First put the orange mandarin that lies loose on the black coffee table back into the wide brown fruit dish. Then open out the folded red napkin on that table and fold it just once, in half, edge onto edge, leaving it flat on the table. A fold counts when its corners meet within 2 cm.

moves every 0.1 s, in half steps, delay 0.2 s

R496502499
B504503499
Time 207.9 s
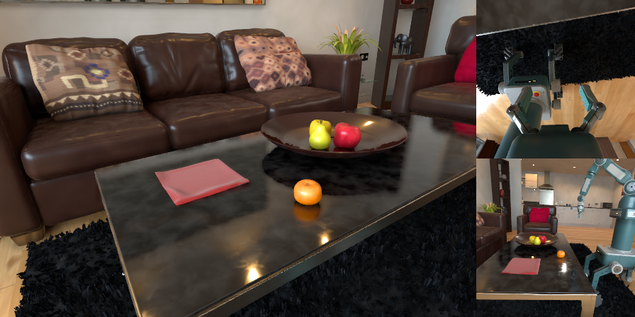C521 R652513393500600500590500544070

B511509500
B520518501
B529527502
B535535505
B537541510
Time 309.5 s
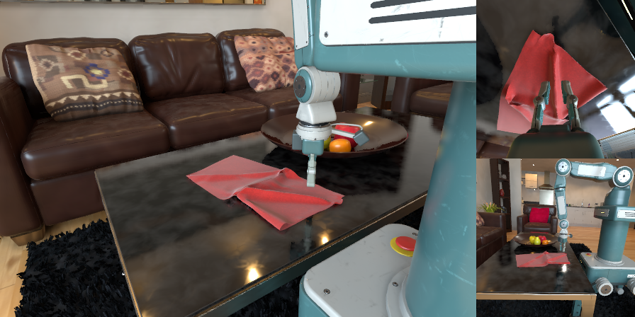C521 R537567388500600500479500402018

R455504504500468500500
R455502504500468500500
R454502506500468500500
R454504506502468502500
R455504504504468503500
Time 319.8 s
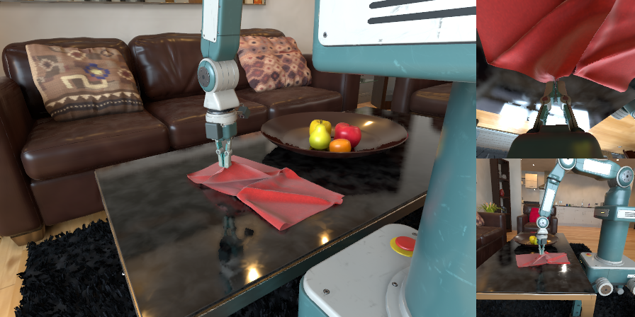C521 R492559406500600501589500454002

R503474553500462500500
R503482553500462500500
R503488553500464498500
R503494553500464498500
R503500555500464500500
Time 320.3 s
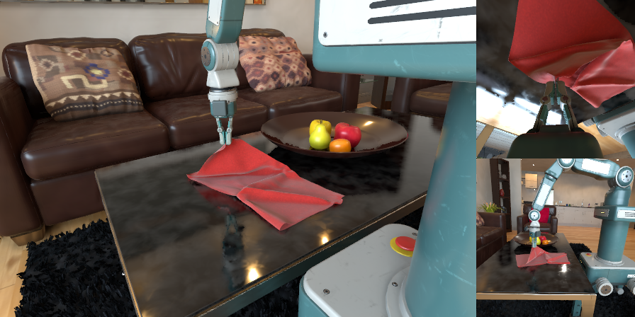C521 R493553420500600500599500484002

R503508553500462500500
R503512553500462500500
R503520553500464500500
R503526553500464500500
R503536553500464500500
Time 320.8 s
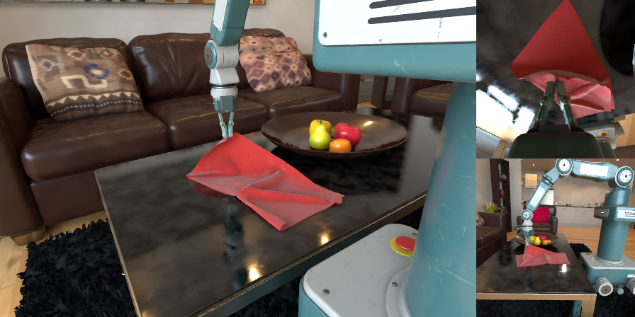C521 R493554435500600500598500519002

R503544553502464500500
R503546545506468503500
R502546537507474505500
R501548533511480506500
R502550527513484504500
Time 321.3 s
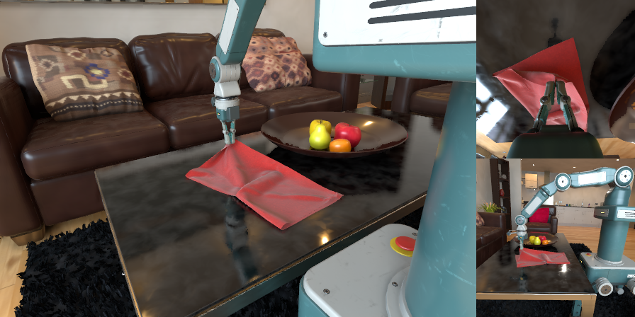C521 R494565449499600502585500552002

R500544522511486504500
R499534518510488504500
R500520510
R499508504
R500502502502500500500
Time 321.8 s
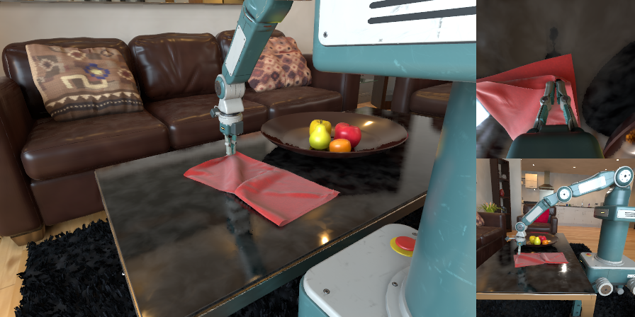C521 R494575454495599510579498562002

hold
hold
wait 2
R497502504
R497504504
R500504502
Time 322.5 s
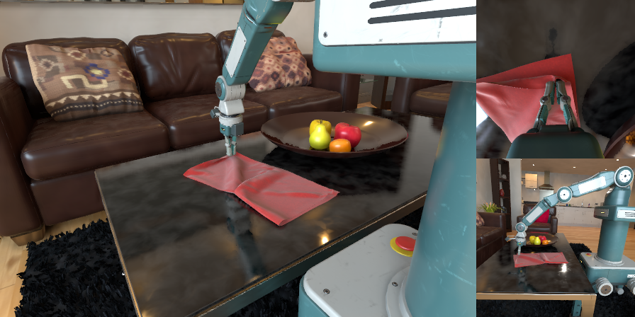C521 R494575454495599511579497562002

hold
hold
hold
R499502508502500502500
R497500516505500505500
R497500520509500506500
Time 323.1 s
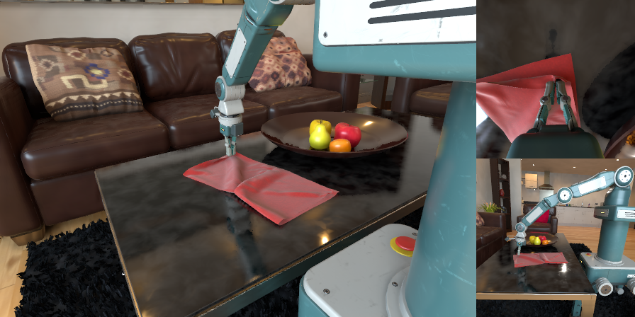C521 R494575455495599511579497562002

R496498522510500504500
R497500520510500504500
R497500518508500503500
R500500510504500503500
R501502506
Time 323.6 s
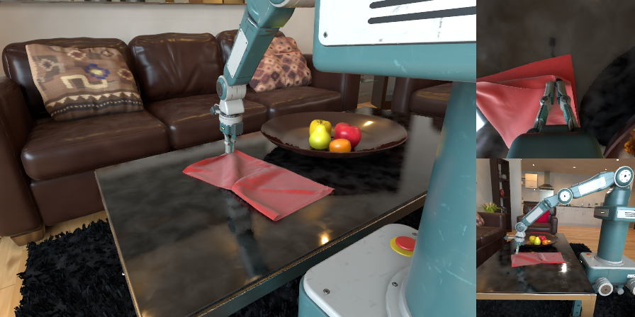C521 R493575459491598518579496561002

hold
hold
hold
hold
R500502500500500500516
hold
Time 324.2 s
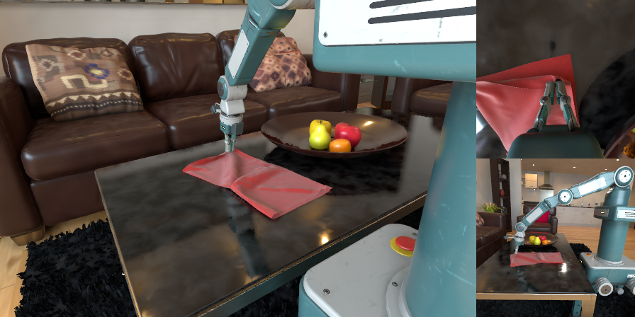C521 R493574460490597520579496561002

hold
hold
R499500504
R499492504
R499482504
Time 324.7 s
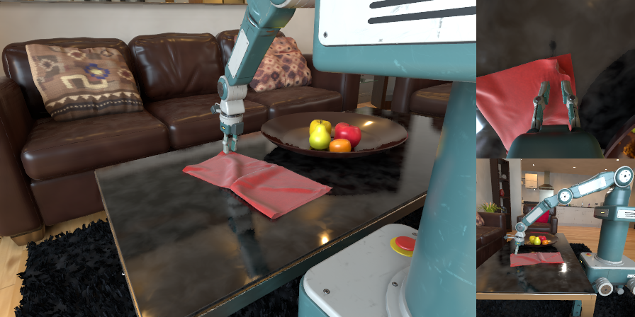C521 R493574460490597520579496561018

R499476506
R499480506
R499488504
hold
hold
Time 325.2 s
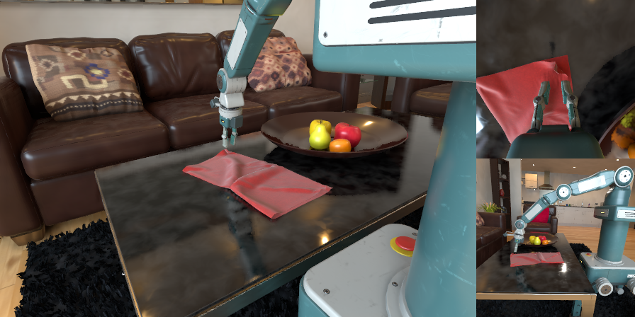C521 R493569461490597520579496561018

hold
hold
R504502487498502500500
R509500469
R515498446496502499500
R521498424494502499500
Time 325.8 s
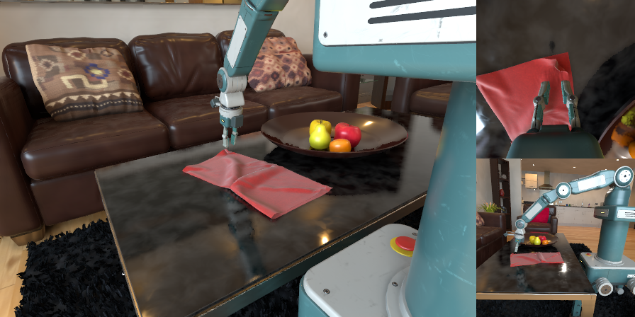C521 R494569459490598519579496561018

R526496409492504497500
R529496401492504497500
R529498399492502499500
R529498399490504498500
R529498401490504496500
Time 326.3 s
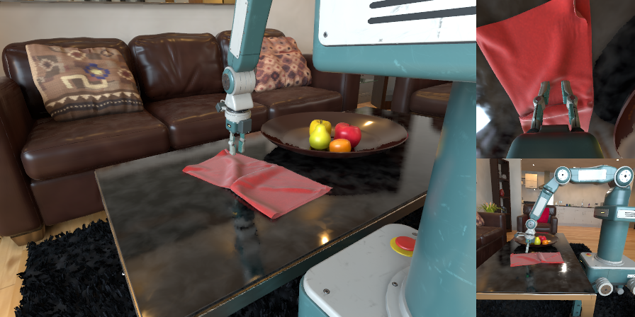C521 R500568437492599514581498558018

R527498401492504497500
R527498401491504494500
R529498399489504494500
R529500401492504497500
R529498401498504500500
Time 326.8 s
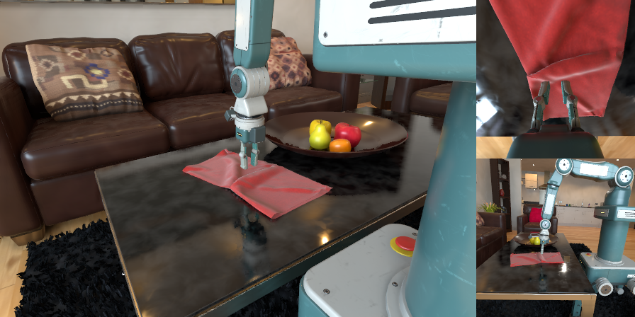C521 R508567409497600507583499556018

R529498401496504499500
R528500405493504495500
R524512421493502495500
R519526438
R513532460498500500500
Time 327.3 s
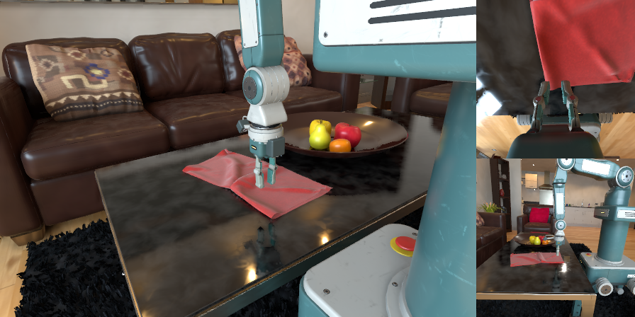C521 R516567381500600501585499552018

R508530479
R503518492
hold
R500502500
hold
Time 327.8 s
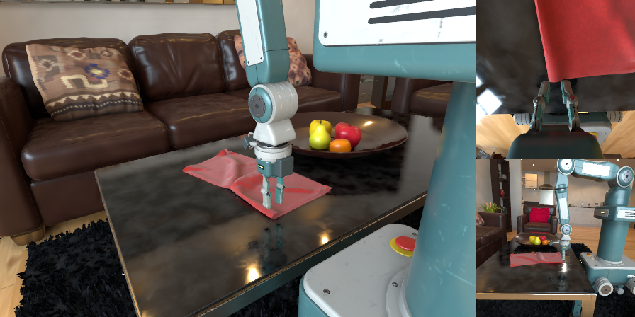C521 R517572375500600501585500552018

hold
hold
R502502498
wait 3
R500508498
R498516498
R496522499
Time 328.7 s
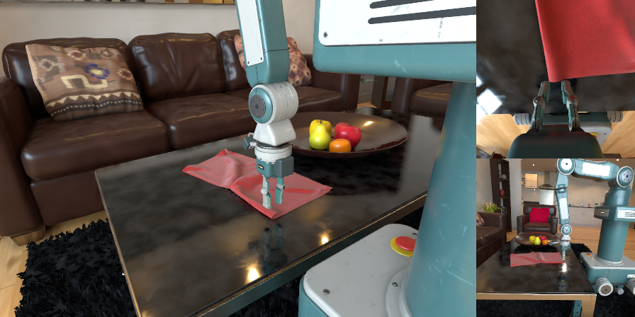C521 R517573375500600501585500552018

R494524499
R494522497
R496518499
R498510500
hold
